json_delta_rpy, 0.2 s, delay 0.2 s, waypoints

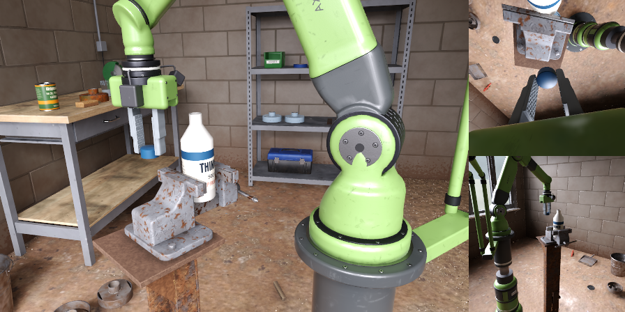R 325 180 1013, 2 0 -100, -79 -61 -1, 33. Camera -270 352 1193, 82 -49 -30, -52 -86 -3

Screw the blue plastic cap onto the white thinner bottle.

{"arm": {"position": {"x": 30.7, "y": -72.4, "z": 73.2}, "rotation": {"roll": 0.9, "pitch": 2.0, "yaw": 9.5}, "grip": 0.00}}
